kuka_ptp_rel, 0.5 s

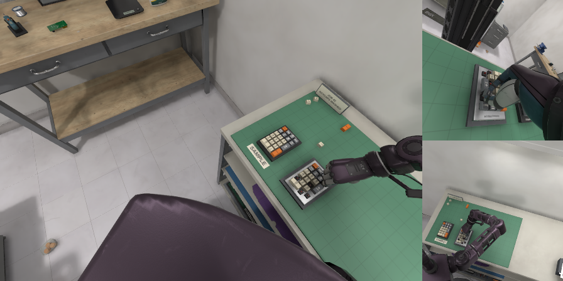R joints 82 63 -112 96 125 -65 -104, 376 -242 62, 0 0 -100, -50 87 0, 5, tips 12 27 104, 13 51 105, 5 37 56, -8 35 50, -18 34 45. Torso joints 737. Base. Camera 108 24 589, 42 20 -89, 42 -91 0

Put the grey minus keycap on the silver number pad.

PTP_REL {A1 7.11, A2 -12.63, A3 -11.22, A4 -4.13, A5 -2.96, A6 -12.18, A7 -26.55}
GRIP(0.0)
SET_thumb({thumb_x 1.0, thumb_y -0.5, thumb_z 0.6})
SET_torso({t1 2.9})
